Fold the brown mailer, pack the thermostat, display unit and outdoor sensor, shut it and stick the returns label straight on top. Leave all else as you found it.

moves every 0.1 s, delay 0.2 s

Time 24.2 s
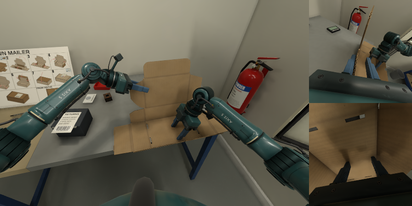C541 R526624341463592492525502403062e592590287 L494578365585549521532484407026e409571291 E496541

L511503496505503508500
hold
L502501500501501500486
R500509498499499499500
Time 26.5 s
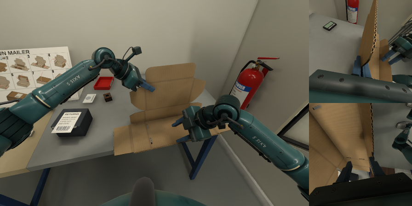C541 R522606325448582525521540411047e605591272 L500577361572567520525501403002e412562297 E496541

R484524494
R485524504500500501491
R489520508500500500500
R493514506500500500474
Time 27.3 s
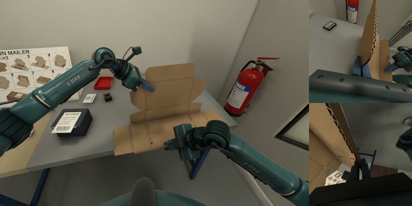C541 R513617319445578530519547414005e603598264 L500577361572567520525501403002e413562297 E496541

R501502500499500500500
hold
hold
R500493500 L501497501
R500485500 L500487501
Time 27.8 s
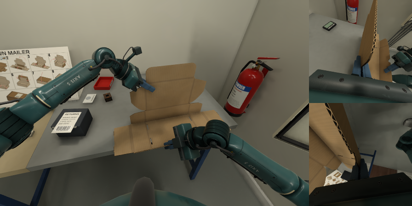C541 R513616319445578530521548415003e603598264 L500577361572567519525501403002e413562297 E496541

R500479501 L500479501
R500482500 L500481500
R500489501 L500489501
hold
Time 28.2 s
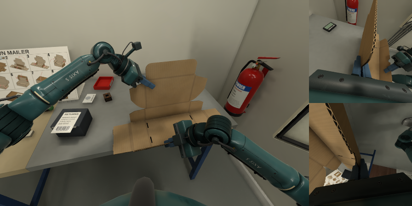C541 R513612319445578529521546414003e603596266 L500572361572567518525500403002e413559297 E496541

R500499501
hold
hold
hold
hold
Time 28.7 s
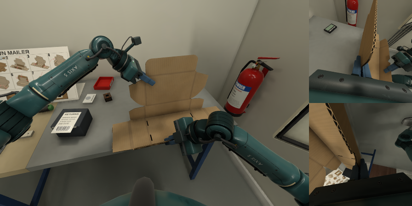C541 R513609319445578529521546414003e603596268 L500570361572567518525500403002e413558298 E496541

L499500499
hold
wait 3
B499503501
B496507503
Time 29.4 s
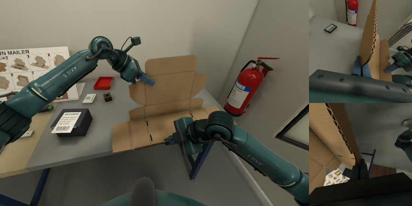C541 R513609319445578529521546414003e603596268 L500570361572567519525500403002e413558298 E496541

B493513505
B491518507
B488523509
B486526510
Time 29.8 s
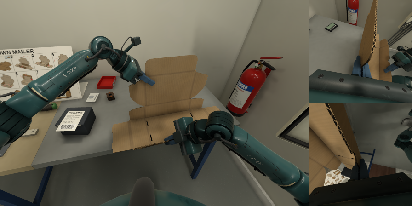C541 R513609319445578529521546414003e604596268 L500570361572567519525500403002e414558298 E496541

B484530511
B483533513
B481535514
B480537515
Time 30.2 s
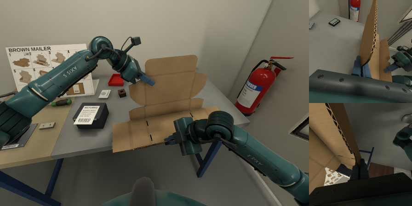C541 R513609319445578529521547414003e604596269 L500570361572567519525500403002e415558299 E496541

R500499500 B480538515
B480537514
B481536514
B481535514
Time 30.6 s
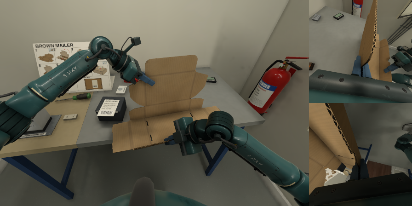C541 R513609319445578529521547414003e603596268 L500570361572567519525500403002e413558298 E496541

B483533513
B484530512
B486526510
B488522509
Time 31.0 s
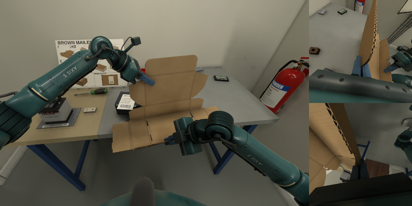C541 R513609319445579529521547414003e605596269 L500569361572567519525500403002e415558299 E496541

B491518507
B493513505
B496508503
hold
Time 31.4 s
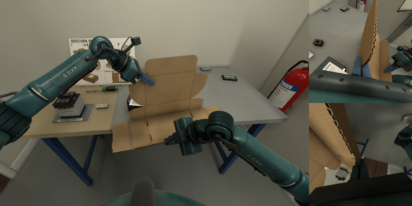C541 R513609319445578529521547414003e604596268 L500570361572567519525500403002e414558298 E496541

hold
hold
hold
L500500500
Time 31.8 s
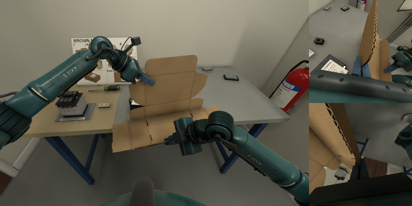C541 R513609319445578529521546414003e603596268 L500570361572567519525500403002e413558298 E496541

hold
hold
R490499498500502500500 L493500499500502500500
R479500497500504500500 L485500498500504500500
R468500496500506500500 L476500498500506500500
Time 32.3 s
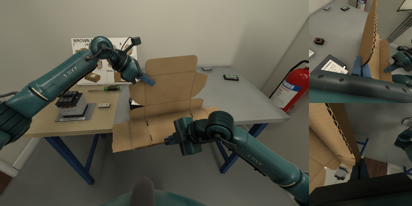C541 R513609319445578529521546414003e603596268 L500570361572567519525500403002e413558298 E496541

R462500495500507500500 L472500497500507500500
R458499494500508500500 L469500497500507500500
R459499495500508500500 L470501497500507500500
R470499497500506500500 L478500498500505500500
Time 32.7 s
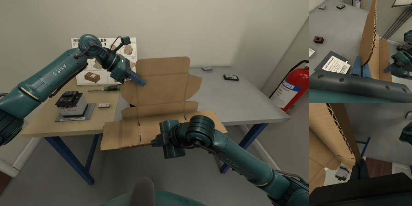C541 R499609317448579533513546412003e591601273 L490569360573567511515500401002e409558296 E496541

R483501498500504500500e480506500 L488502499500503500500
R494508499e493506494 L496508499
R498515500 L499515499
R500518500 L500518500
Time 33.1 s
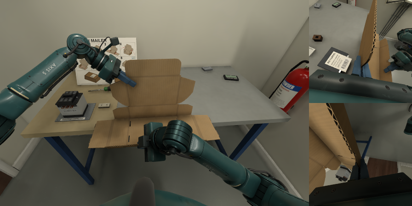C541 R487609315451579537507546412003e576605276 L482570359574567506508500400002e406558294 E496541

R500515500501501500500 L500516500
R501509500 L501514500
L500512500
R500500501 L500510500
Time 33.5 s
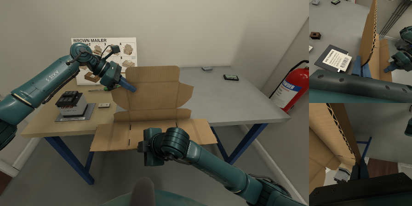C541 R487616315451579537507546412003e578606273 L482577359574567506508500400002e405561293 E496541

hold
hold
hold
R500500501500501500525 L503510497498500500500
R501499500499500501500 L505509494498501500500
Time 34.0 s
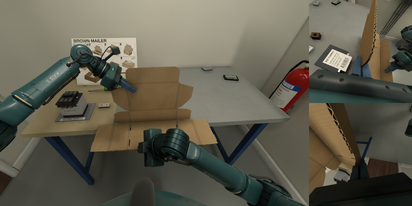C541 R487616316451579538507547412003e578607272 L482577359574567507508502400002e405562293 E496541

R506490496496500502500
R514481492493499504500
R525474495489499506500 L504510498
R535475503486498508500
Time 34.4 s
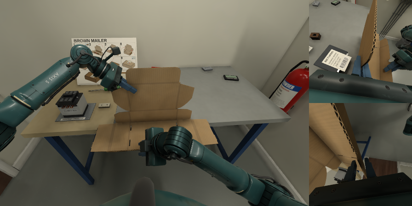C541 R489613314449579535506544410028e579606273 L482577358574567507508502400002e405562292 E496541

R542480516486498508500e532486499
R546488525487498507472e530486498
R547493530488498507500e527485498
R546495531488498507500e523485500 L504510498498501500500
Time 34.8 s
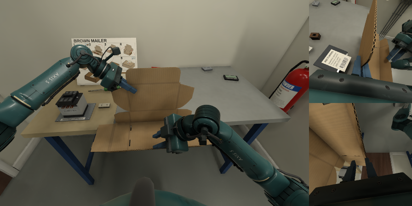C541 R504604318440578519505527404028e590602273 L482577358574567507508502400002e405562292 E496541

R546500531489498506500e518487500
R546507531490499505500e513490501
R546512531491499505500e509491503
R545513532492499504500e506491508
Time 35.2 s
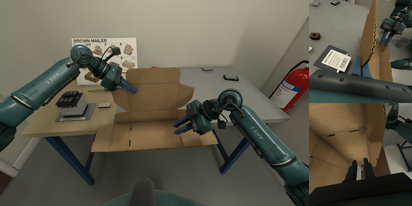C541 R524603330433574504506511401016e600596273 L482577358574567507508502400002e405562292 E496541

R543515534494499503500e502490513
R540518537496500502500e497489517
R537520539e493488521
R533520541
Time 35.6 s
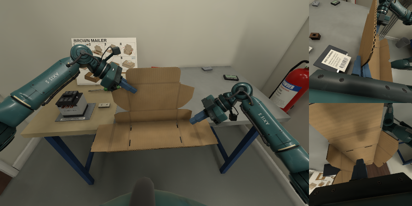C541 R543608344428570496507501400000e602592276 L482577358574567507508502400002e405562292 E496541

R520515544
R505508544
R487503535
R475502522
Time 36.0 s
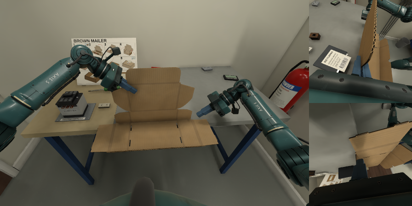C541 R554614361427569495507500400000e597585287 L482577358574567507508502400002e405562292 E496541

R472502502503501498500
R475502485506503497500
R485502472509505496500
R492500466511507496500e526527454
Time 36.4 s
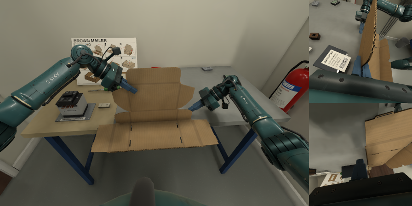C541 R545615367429570497506502400000e590582295 L483577358574567507508502400002e405562292 E496541

R490501467516509494500e524525450
R481502472521511492500e518522451 L502510500
R472501480525512491500e508519459
R465500488526513491500e494521468
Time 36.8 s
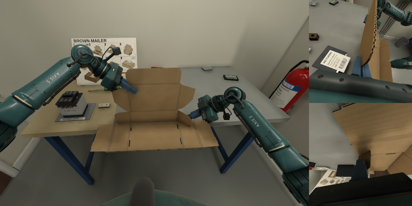C541 R539615354436574521495523403000e599593277 L483577358574567505506502400002e405562293 E496541

R462499500522511493500
R461498511515508496500
R468498517508504498500
R478500516503501499500
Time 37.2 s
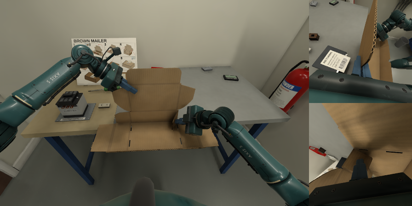C541 R525615350450567555484555418000e598602264 L483577358574567506506502400002e405562293 E496541

R489501511
hold
hold
R500501501
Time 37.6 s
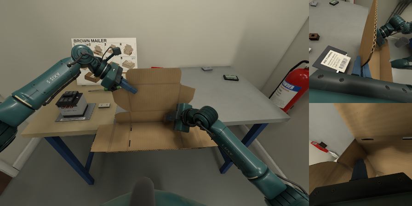C541 R517615355453565559483559421000e589605269 L483577358574567506506502400002e405562293 E496541

hold
R500501502
R500502503
hold
hold
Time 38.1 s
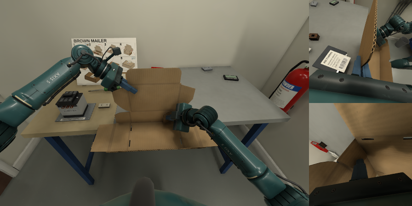C541 R517615356452565559483559421000e588605269 L483577358574567506506502400002e405562293 E496541

R507501493
R515501486
R522501483
R524500484
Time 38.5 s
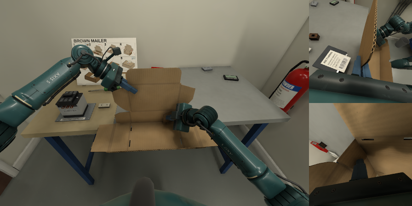C541 R518615355452565559483559421000e589604268 L483577358574567506506502400002e405562293 E496541

R525500488
R525501491
R527501488497498500500e523489485
R530501481494496499500
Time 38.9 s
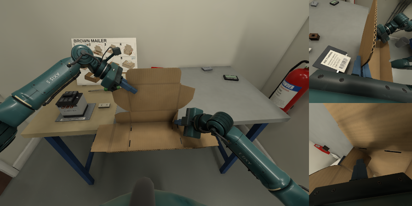C541 R528615348452565559483559421000e599602260 L483577358574567506506502400002e405562293 E496541

R534500471491493498500
R537500463488490498500
R538499459486489498500
R536500459487490499500e533460476
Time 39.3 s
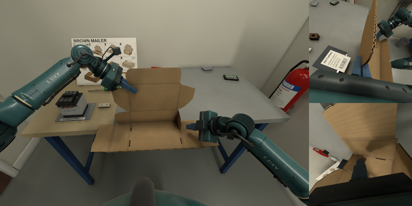C541 R540615340450570551488553416000e611595253 L483577358574567506506502400002e405562293 E496541

R529506460490492499500e524467472
R518513461493494499500
R503517465496497499500
R490517471
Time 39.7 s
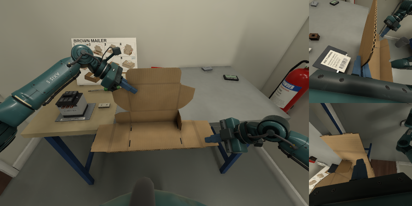C541 R555615322446578531501538407000e625579242 L483577358574567506506502400002e405562293 E496541

R476510486499500500500
R468500501
R475488518499500498500
R487481529498501496500
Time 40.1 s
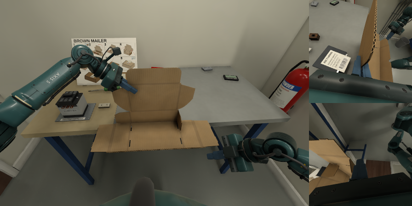C541 R554621311446580527504535406000e626577235 L483577358574567506506502400002e405562293 E496541

R488480532497502495500
R480482529496502493500
R470486521496502492500e465520553
R464491513496503491500e460518549
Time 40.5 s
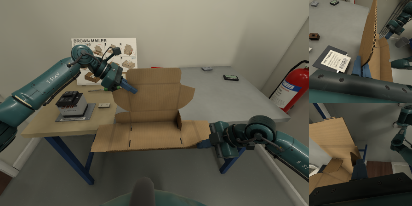C541 R544615320450583526504532405000e620585251 L483577358574567506507502400002e405562293 E496541

R461498502497503492500
R462504493498502494500
R470507489
R481507490499500499500
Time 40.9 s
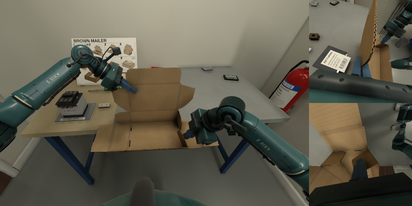C541 R530611326462590522504526403000e605592271 L483577358574567506507502400002e405562293 E496541

R492505494
R497502498
hold
hold
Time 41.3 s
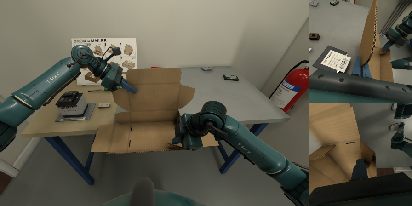C541 R521613322465591522504525403000e598596275 L483577358574567506506502400002e405562293 E496541

R508497507
R516494512
R521493513
R523495510
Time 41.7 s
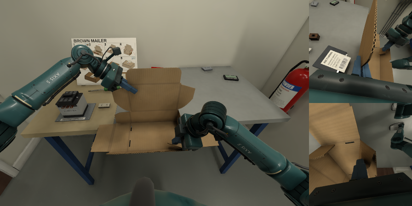C541 R521613321465591521504524403000e599595275 L483577358574567506506502400002e405562293 E496541

R525497508500500501500
R527498507499501503500e518494484
R535498505498505513500
R544500503498509523515
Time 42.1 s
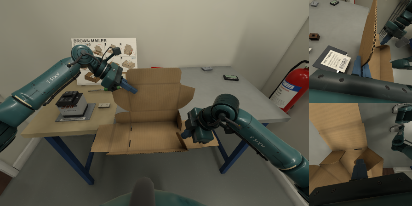C541 R531610326465591522504525403000e605591273 L483577358574567506506502400002e405562293 E496541

R550505500498513526500e535488435
R551510498497515525534e521493437
R552515497496517524500e508500441
R553519496496517522529e496507448
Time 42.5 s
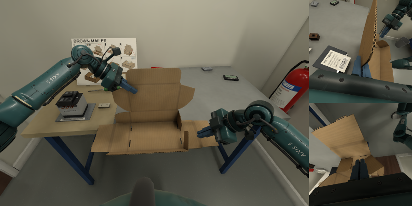C541 R548610327444579524487521403006e618587253 L483577358574567506506502400002e405562293 E496541

R546529495496515519500
R534538496497511514500
R511542498498506508500
R491540500
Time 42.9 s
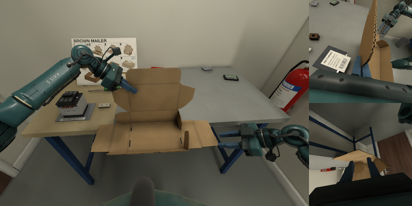C541 R568616326429562534463509408038e618589231 L483577358574567506507502400002e405562293 E496541

R487526500499500500500
R493510501
hold
R500501500
